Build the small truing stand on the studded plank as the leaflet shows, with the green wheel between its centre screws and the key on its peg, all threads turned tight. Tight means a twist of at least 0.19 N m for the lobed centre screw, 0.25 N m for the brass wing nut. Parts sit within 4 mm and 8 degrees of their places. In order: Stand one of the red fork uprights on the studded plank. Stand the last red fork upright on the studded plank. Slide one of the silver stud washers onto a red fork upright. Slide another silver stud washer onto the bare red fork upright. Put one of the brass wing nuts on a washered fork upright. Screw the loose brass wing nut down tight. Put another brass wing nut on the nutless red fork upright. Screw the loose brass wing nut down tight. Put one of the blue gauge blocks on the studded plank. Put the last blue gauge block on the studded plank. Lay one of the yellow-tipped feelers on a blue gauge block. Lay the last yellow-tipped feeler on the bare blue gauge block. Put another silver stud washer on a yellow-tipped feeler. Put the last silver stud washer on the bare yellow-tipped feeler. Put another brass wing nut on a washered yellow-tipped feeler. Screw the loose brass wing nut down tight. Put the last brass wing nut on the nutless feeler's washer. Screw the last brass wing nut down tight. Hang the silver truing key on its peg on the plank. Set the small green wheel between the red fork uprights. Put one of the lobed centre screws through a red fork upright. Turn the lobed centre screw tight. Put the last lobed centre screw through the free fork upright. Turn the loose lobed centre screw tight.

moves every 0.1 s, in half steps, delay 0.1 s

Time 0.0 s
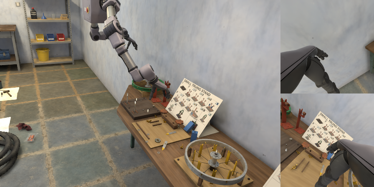C525 R539648565500600500589500545096t515488623i526605624m505606625r484606622l460602603e462548576 L483638840500600500410500455096t515512623i526395624m505394625r484394622l460398603e393595785

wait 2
Rr501490501l500498501
Rr504458494l505476507
Rr505437467l511447495
Rr504449447l512439467
Rr501477457l507461453
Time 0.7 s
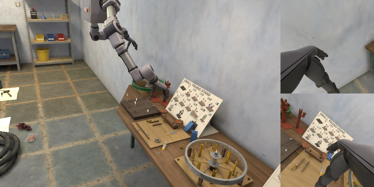C525 R539648565500600500589500545096t515488623i526605624m505606625r488563614l466575610e462548576 L483638840500600500410500455096t515512623i526395624m505394625r484394622l460398603e393595785

Rr500496479l502489465
Rr500499493l499502485
Rr500500495l500501494
R503500501
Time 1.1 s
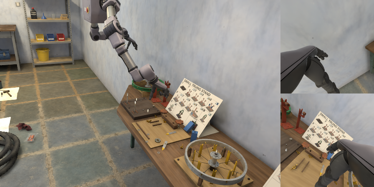C525 R539648565500600500589500545096t515488623i526605624m505606625r489539570l473537563e462548576 L483638841500600500410500455096t515512623i526395624m505394625r484394622l460398603e393595785

R510500507498500496500
R522500514498500490500r500500499
R535500524496500482500
R545500530493502479500
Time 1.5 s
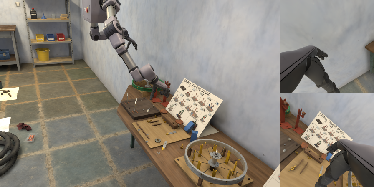C525 R542648567505600499589496545096t515488623i526605624m505606625r489540566l473537560e462550576 L482638840500600500410500455096t515512623i526395624m505394625r484394622l460398603e393595785

R549500539490504478500
R550502547488504479500
R546508558488504483500
R535514567488502492500
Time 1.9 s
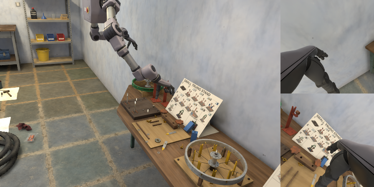C525 R551648574518598493589487543096t515488623i526605624m505606625r489540566l473537560e461552577 L483638840500600500410500455096t515512623i526395624m505394625r484394622l460398603e393595785

R521518580489498501500
R507522598493492508500e499532518 Le500500500
R494524613497484517500
R477520638502474523500
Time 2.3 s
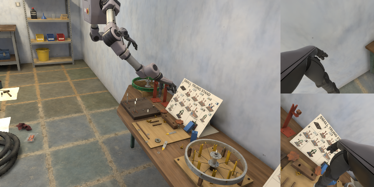C525 R556651588520597486589489545096t515488623i526605624m505606625r489540566l473537560e460560580 L482638840500600500410500455096t515512623i526395624m505394625r484394622l460398603e393597786

R465516646505466524500
R460500635507460521500
R459490627510458517500
R460484615511458515500
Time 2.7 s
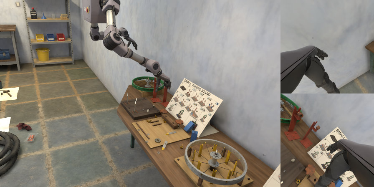C525 R549654620506599492575501566096t515488623i526605624m505606625r489540566l473537560e460567586 L483638840500600500410500455096t515512623i526395624m505394625r484394622l460398603e393595785

R466482593509464511500
R474484567510472507500
R483490539506484504500
R492496517503492503500
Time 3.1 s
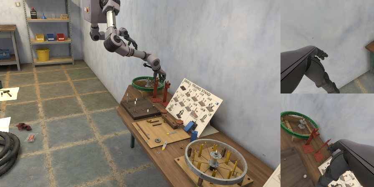C525 R542651638501600499558500582096t515488623i526605624m505606625r489540566l473537560e461569588 L483638841500600500410500455096t515512623i526395624m505394625r484394622l460398603e393595785

hold
hold
hold
R502502519500490500500t500501500i500499500m500499500 L492478502500494500500
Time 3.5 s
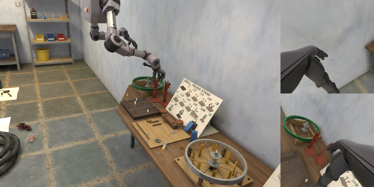C525 R541650639500600500556500583096t515488623i526605624m505606625r489540566l473537560e461569588 L483638840500600500410500455096t515512623i526395624m505394625r484394622l460398603e393595785

R505502544500476500500t500504501i500496501m500495500 L484454503500486500500
R507504567500464500500t500508501i499493501m500492500 L475430507500480500500
R507504578500456500500t500510501i499490501m500490500 L469418505500478500500
R508504584500452500500t500511500i499489500m500489500 L467412504500476500500
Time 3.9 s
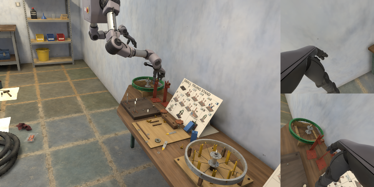C525 R542651649500600500540500592091t515494624i525599626m505600625r489540566l473537560e464579599 L479628841500600500416500446096t515512623i526395624m505394625r484394622l460398603e388593789

R509504586500452500500t500511500i499490500m500489500 L468412506500474500500
R510504584500452500500t500511500i499490500m500489500 L468410506498474501500
R510504584500452500500t500510500i500496500m500495500r500500499l500500499 L468412506498476501500
R509504586500452500500t500502500i500501500m500499500r500501500l500501500 L473424504498478501500
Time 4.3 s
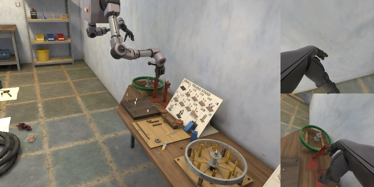C525 R544652664500600500511500599067t515506624i524588626m505588625r489540566l473537560e469589613 L473612842500600501425501434096t515512623i526395624m505394625r484394622l460398603e383589795

R510504584498454501500t500501500i500499500m500498500r500500501 L479442503500484500500
R506504572498460501500t500507500i500497500m500496500r500501500 L488466503500490500500
R506502557500468500500t501519498i499491499m500491498r500500497l500500498
R503500531500482500500t500499500i500500499m500499500r500500499l500499500 L499500498
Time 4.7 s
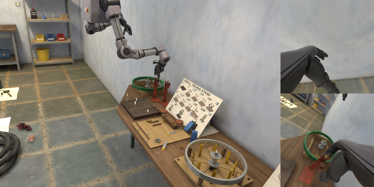C525 R545653682500600500476500597056t515513624i524584626m505583625r489540566l473538560e479595639 L468599843500600501434501425096t515512623i526395624m505394625r484394622l460398603e379583803

Ri500501500r500499501
Rm500504501
Rr500500501
R500504500
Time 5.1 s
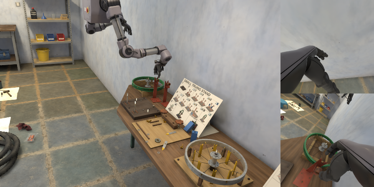C525 R546653685500600500471500596058t515511624i524584625m505583625r489540566l473537560e480595641 L468600843500600500434500425096t515512623i526395624m505394625r484394622l460398603e379583803

R499524498
R499546498
R501558497
R501554497500498500500
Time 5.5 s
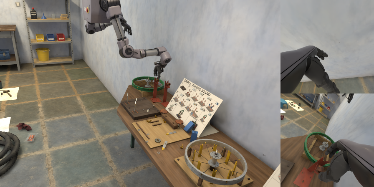C525 R546657685500600500471500596059t515510624i524584625m505584625r489540566l473537560e480595642 L468600843500600500434500425096t515512623i526395624m505394625r484394622l460398603e379583803

R500542500
R500528500
R500520500
R502516499
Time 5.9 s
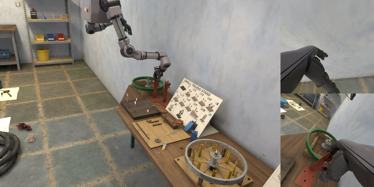C525 R546667684500600500470500596059t515510624i524584625m505584625r489540566l473537560e482595646 L468600843500600500434500425096t515512623i526395624m505394625r484394622l460398603e379583803

R500512500
R500508500
hold
hold
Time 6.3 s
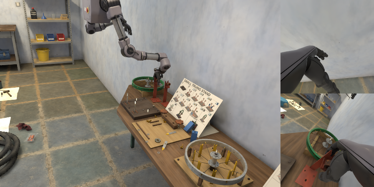C525 R546669684500600500470500596059t515510624i524584625m505584625r489540566l473537560e483595646 L468600843500600500434500425096t515512623i526395624m505394625r484394622l460398603e379583803

R500500500
Rt500504500i500497500m500497500
Rt500506500i500495500m500495500
Rm500495500
Rt500504500i500495500m500495500
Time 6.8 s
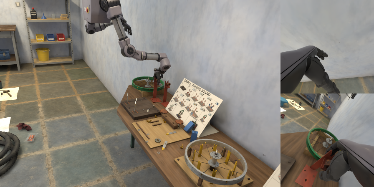C525 R546669684500600500470500596051t515514624i524580625m505580625r489540566l473537560e483595646 L468600843500600500434500425096t515512623i526395624m505394625r484394622l460398603e379583803

Rt500504500i500495500m500495500
Rt500504500i500495500m500495500
Rt500504500i500495500m500495500
Rt500504500i500498500m500500499
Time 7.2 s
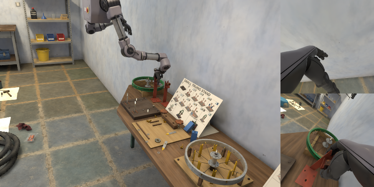C525 R546669684500600500470500596041t515519624i523575626m505575625r489540566l473537560e482595646 L468600843500600500434500425096t515512623i526395624m505394625r484394622l460398603e379583803

Rt500499500m500499500
Rt501512498i499493499m500493499r500500499l500501499
Rt502525493i499486497m500486496r500500497l500500498
Rt503535488i498481495m500482494l500500497
R500496500r500500497
R500488500t503534489i498480495m500482494r500500497l500500498
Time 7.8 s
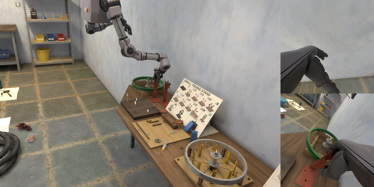C525 R546669684500600500470500596037t515522624i523573625m505573625r489540563l473537557e482595646 L468600843500600500434500425096t515512623i526395624m505394625r484394622l460398603e379583803

R500474500l500500498
R503458501t504534488r500500497l500500498
R503460501
R502472499i499482495r500501497l500501498
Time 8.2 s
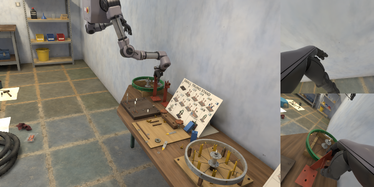C525 R546663684500600500470500596036t514521624i523572625m505573625r489540560l473537555e481595644 L468600843500600500434500425096t515512623i526395624m505394625r484394622l460398603e379583803

hold
hold
Rr500501498l500501498
hold
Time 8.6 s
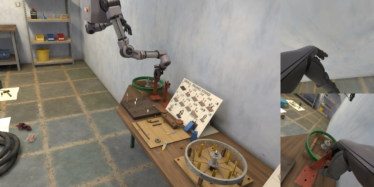C525 R546662684500600500471500596036t514521624i523572625m505573625r488541558l473538553e481595644 L468600843500600500434500425096t515512623i526395624m505394625r484394622l460398603e379583803

hold
R503496501
Rt505535488r500501500l500501499
R503496501
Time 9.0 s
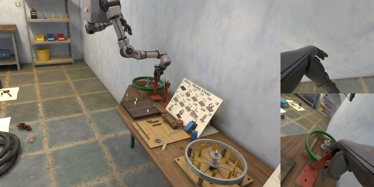C525 R546662684500600500470500596036t515521624i523572625m505573625r488542556l472539551e481595644 L468600843500600500434500425096t515512623i526395624m505394625r484394622l460398603e379583803

hold
hold
R494494496
R485490491
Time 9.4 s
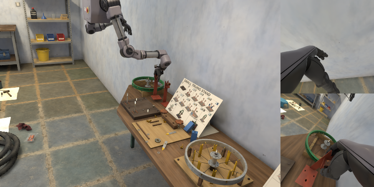C525 R546662684500600500470500596036t515521624i523572625m505573625r488543556l472540551e481595643 L468599843500600500434500425096t515512623i526395624m505394625r484394622l460398603e379583803

R469484481500498500500
R453476473
R432468463500496500500
R419462453500496500500
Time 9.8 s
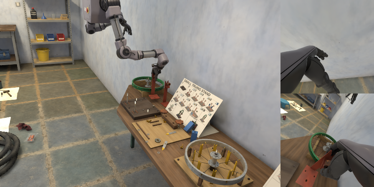C525 R538659680500600500470500595036t515521624i523572625m505573625r488543556l472540551e475596638 L468599843500600500434500425096t515512623i526395624m505394625r484394622l460398603e379583803

R412460448500496500500
R410458447498496501500
R406456448499494503500
R412460452
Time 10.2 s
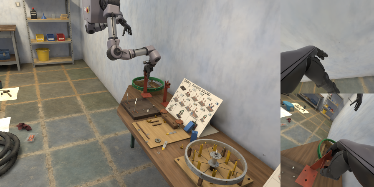C525 R520651670501600499467501594036t515521624i523572625m505573625r488543556l472540551e460593618 L468600843500600500434500425096t515512623i526395624m505394625r484394622l460398603e379583803

R427466461501496502500
R441472468
R462480480502498499500
R476486487
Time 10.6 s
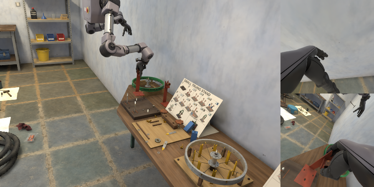C525 R505644662501600499464501593036t515521624i523572625m505572625r488543556l472540551e451579597 L468600843500600500434500425096t515512623i526395624m505394625r484394622l460398603e379583803

R489492494
hold
hold
hold
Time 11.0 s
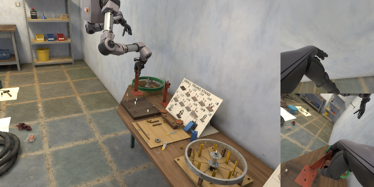C525 R504644661501600500464500593036t515521624i523572625m505572625r488543556l472540551e451577594 L468600843500600500434500425096t515512623i526395624m505394625r484394622l460398603e379583803

hold
hold
R501498497
hold
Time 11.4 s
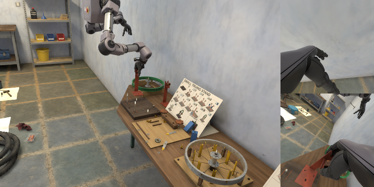C525 R504644661501600500464500593036t515521624i523572625m505572625r488543556l472540551e451577594 L468600843500600500434500425096t515512623i526395624m505394625r484394622l460398603e379583803

hold
hold
B500499500
B502492500
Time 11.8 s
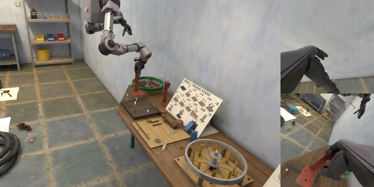C525 R504644661501600500464500593036t515521624i523572625m505572625r488543556l472540551e451577594 L468599843500600500434500425096t515512623i526395624m505394625r484394622l460398603e379583803

B506479500
B511464501
B515451501
B517444501
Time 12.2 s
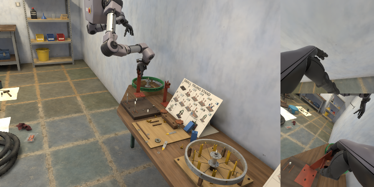C525 R512644652501600500464500593036t515521624i523572625m505572625r488543556l472540551e460577585 L477599833500600500434500425096t515512623i526395624m505394625r484394622l460398603e387583793

B518441501
B518442501
B516449501
B512460501
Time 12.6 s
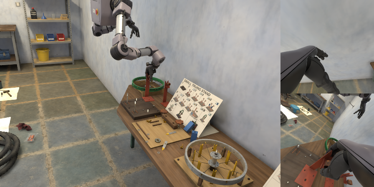C525 R530644634501600500464501593036t515521624i523572625m505572625r488543556l472540551e477577567 L494600816500600500434500425096t515512623i526395624m505394625r484394622l460398603e404583776

B508474500
hold
hold
hold
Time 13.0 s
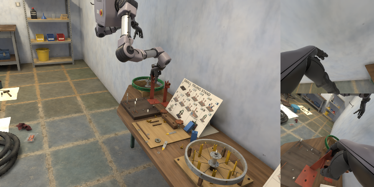C525 R534644629501600500464500593036t515521624i523572625m505572625r488543556l472540551e482577562 L498600811500600500434500425096t515512623i526395624m505394625r484394622l460398603e409583771

hold
hold
hold
hold
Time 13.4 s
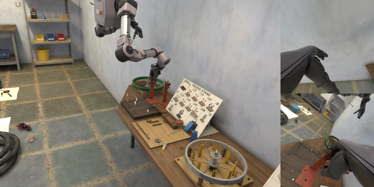C525 R534644629501600500464500593036t515521624i523572625m505572625r488543556l472540551e482577562 L498600811500600500434500425096t515512623i526395624m505394625r484394622l460398603e409583771

R496500495
R487506491500498500500
R476514482500494500500
R467520476500492500500
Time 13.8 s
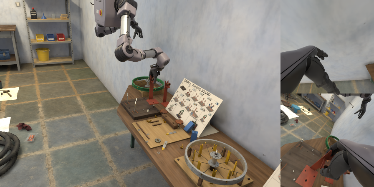C525 R532646628501600500462500592036t515521624i523572625m505572625r488543556l472540551e481576561 L498600811500600500434500425096t515512623i526395624m505394625r484394622l460398603e409583771

R461526472500492500500
R462526474499492498500
R471522480499494498500
R483518486500496500500
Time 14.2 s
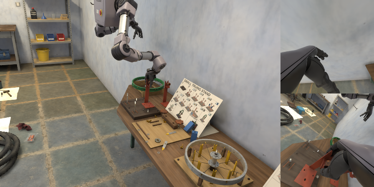C525 R525651623501600500457501590036t515521624i523572625m505572625r488543556l472540551e477574559 L498600811500600500434500425096t515512623i526395624m505394625r484394622l460398603e409583771

R492510493
R499504498
hold
hold
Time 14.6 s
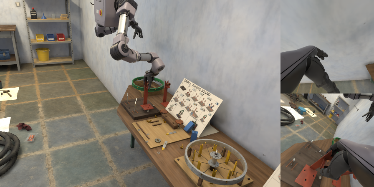C525 R523653622501600500456500590036t515521624i523572625m505572625r488543556l472540551e475574560 L498600811500600500434500425096t515512623i526395624m505394625r484394622l460398603e409583771

hold
hold
hold
R500496500
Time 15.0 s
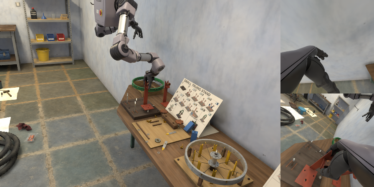C525 R523653622501600500456501590036t515521624i523572625m505572625r488543556l472540551e475574560 L498600811500600500434500425096t515512623i526395624m505394625r484394622l460398603e409583771

R498496501
hold
hold
hold
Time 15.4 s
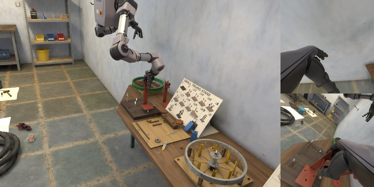C525 R523653622501600500456501590036t515521624i523572625m505572625r488543556l472540551e474574560 L498600811500600500434500425096t515512623i526395624m505394625r484394622l460398603e409583771

R501498502
R501500502
R500504500
R501506497
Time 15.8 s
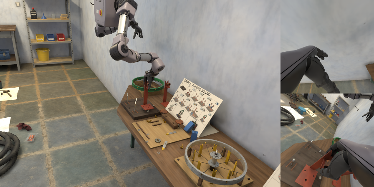C525 R523654622501600500456501590036t515521624i523572625m505572625r488543556l472540551e474575561 L498600811500600500434500425096t515512623i526395624m505394625r484394622l460398603e409583771

R500506500
R500502500
R500500500
hold
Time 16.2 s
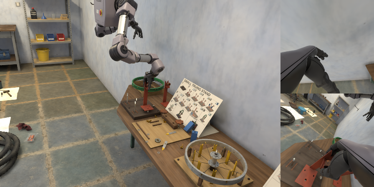C525 R523656622501600500456501590036t515521624i523572625m505572625r488543556l472540551e473576562 L498600811500600500434500425096t515512623i526395624m505394625r484394622l460398603e409583771

hold
Rt503535488m500482493
hold
R500498500
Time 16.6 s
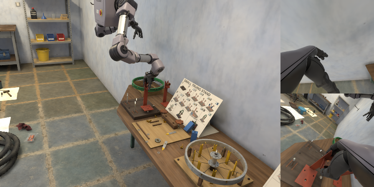C525 R523656622501600500456501590036t515521624i523572625m505572625r488543556l472540551e473576562 L498600811500600500434500425096t515512623i526395624m505394625r484394622l460398603e409583771

R500500500
R500502500
hold
R503500501
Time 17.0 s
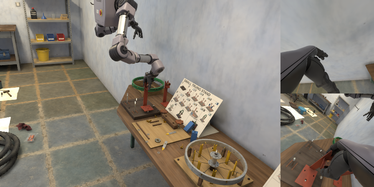C525 R523656622501600500456501590036t515521624i523572625m505573625r488543556l472540551e473576562 L498600811500600500434500425096t515512623i526395624m505394625r484394622l460398603e409583771

R503502501
hold
hold
hold
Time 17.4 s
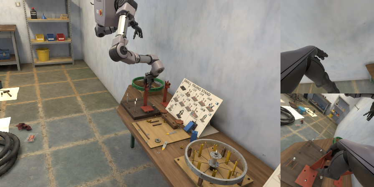C525 R523657622501600500456501590036t515521624i523572625m505573625r488543556l472540551e473577563 L498600811500600500434500425096t515512623i526395624m505394625r484394622l460398603e409583771

R500502500
R500510500
R500514500
R500512500
R500506500
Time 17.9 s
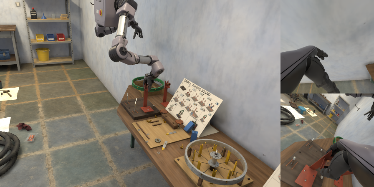C525 R523660622501600500456501590036t514521624i523572625m505573625r488543556l472540551e472579565 L498600811500600500434500425096t515512623i526395624m505394625r484394622l460398603e409583771

hold
hold
hold
R500502500t505535488
R500508500t504527492i499487497m500486495
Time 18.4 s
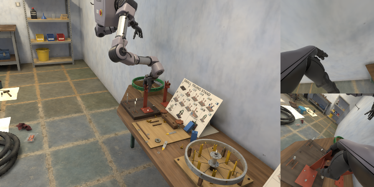C525 R523660622501600500456501590036t514521624i523572625m505573625r488543556l472540551e472580566 L498600811500600500434500425096t515512623i526395624m505394625r484394622l460398603e409583771

R500506500t501509498i500495499m500495498
Rt499500500i500501500m500501500
Rt499500500
R500500500t499500500i500501500m500501500
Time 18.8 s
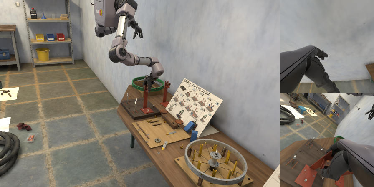C525 R523662622501600500456501590040t515519624i523574626m505574625r488543556l472540551e471580567 L498600811500600500434500425096t515512623i526395624m505394625r484394622l460398603e409583771

Rt500500499i500501500m500501500
Rt500498500i500503500m500503500
Rt500494500i501506500m500506500r500499503l500499502
Rt500492500i501508500m500508500r500498506l501498505
Rt501495500i500505500m500505500r500497507l501497506
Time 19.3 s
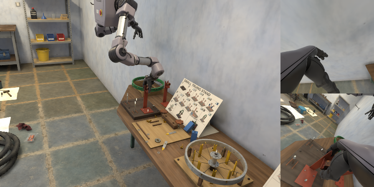C525 R523662622501600500456501590052t514513624i523580626m505580626r488542559l473539553e471580567 L498600811500600500434500425096t515512623i526395624m505394625r484394622l460398603e409583771

Rt501498500m500501500r500499505l500499505
Rt500501500r500500504l500500504
R500498500t500501500i500499500
R500490500r500500502l500500502
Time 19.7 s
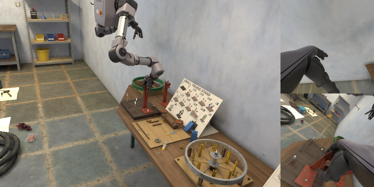C525 R523662622501600500456501590055t515512624i524582626m505581626r489540565l473538558e471580567 L498600811500600500434500425096t515512623i526395624m505394625r484394622l460398603e409583771

R500478500
R501454497
R501436497
R501432497
